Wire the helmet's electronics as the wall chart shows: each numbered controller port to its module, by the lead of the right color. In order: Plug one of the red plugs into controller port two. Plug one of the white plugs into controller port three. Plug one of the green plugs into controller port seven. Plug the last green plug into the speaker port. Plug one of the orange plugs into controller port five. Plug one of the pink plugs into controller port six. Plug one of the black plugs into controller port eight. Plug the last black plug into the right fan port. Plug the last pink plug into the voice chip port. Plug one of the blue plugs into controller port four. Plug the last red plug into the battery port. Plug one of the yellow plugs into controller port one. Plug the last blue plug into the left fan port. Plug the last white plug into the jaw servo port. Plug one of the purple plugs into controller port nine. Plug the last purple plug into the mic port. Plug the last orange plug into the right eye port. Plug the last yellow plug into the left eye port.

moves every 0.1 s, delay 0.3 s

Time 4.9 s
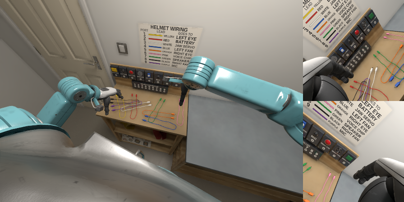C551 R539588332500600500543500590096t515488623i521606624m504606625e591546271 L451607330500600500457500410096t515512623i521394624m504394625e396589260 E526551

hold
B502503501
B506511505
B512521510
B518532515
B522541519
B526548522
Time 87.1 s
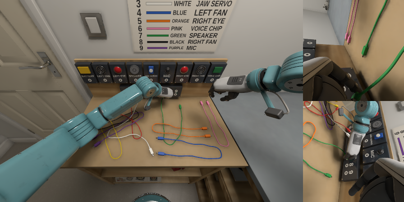C546 R568571326524591535417500556011t515529624i515566626m506543574e631523250 L517603358493578562401500489000t507456620i521442627m506464572e440575288 E500546

L509510453
L507522463
L505529476
L502526489
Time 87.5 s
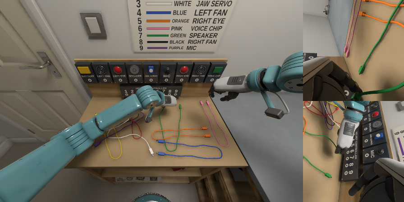C546 R568571326524591535417500556011t515529624i515566626m506543574e631523250 L520604341493578562401500489000t507456620i521442627m506464572e436583283 E500546

L501518497
L500510499
L500503500
hold
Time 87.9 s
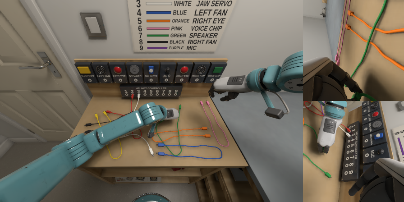C546 R568571326524591535417500556011t515529624i515566626m506543574e631523250 L522614335493578562401500488000t507456620i521442627m506464572e436589277 E500546

hold
Lt508489496i499513495
Lt503496499i500504499
Lt500501500i500499500
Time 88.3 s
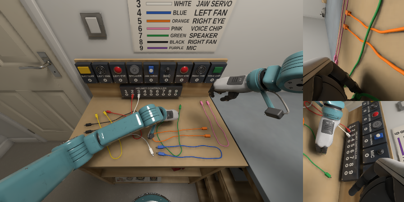C546 R568571326524591535417500556011t515529624i515566626m506543574e631523250 L522615335493578562401500488000t506456620i521443627m506464572e436589277 E500546

Lt501501500i500498500
Lt501501500i500497500
Lt501501500i500497500
Lt503506501i500492500m500499500
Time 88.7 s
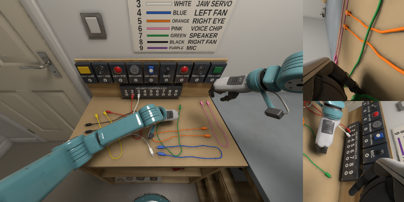C546 R568571326524591535417500556011t515529624i515566626m506543574e631523250 L522615335493578562401500488000t505458620i521442627m506464572e436589277 E500546

Lt508512503i497489500m500496501
Lt511515503i497489499m500495501
Lt507509502i495492499m500495501
Lt503503501i496498499m500496502
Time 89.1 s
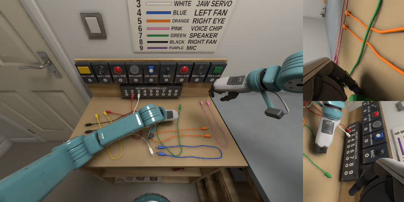C546 R568571326524591535417500556011t515529624i515566626m506543574e631523250 L522615335493578562401500488000t508465622i520437626m506463572e436589277 E500546

Lt500498500i498503500
Lt500498501
L500499500i500504500
hold
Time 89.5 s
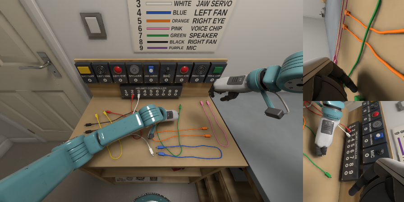C546 R568571326524591535417500556011t515529624i515566626m506543574e631523250 L522615335493579562401500488014t515473624i515430625m506457574e436589277 E500546

hold
L500499500
L500495500
L500489500
L500481500
